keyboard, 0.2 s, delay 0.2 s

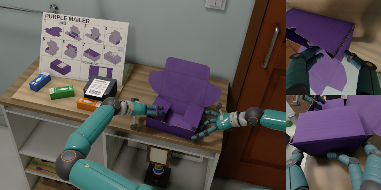R 270 967 962, -79 53 29, 38 6 92, 101, tips 0 -86 139, 12 73 145, -12 -9 130. L 83 932 1006, 72 50 48, -69 48 54, 52, tips 0 35 146, 12 -34 146, -12 -34 147. Base. Camera 995, 2 64 76, 100 -4 0

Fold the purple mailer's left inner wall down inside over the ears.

R> x16 middle 0 -2 0 L> a2 r1 w1 x4
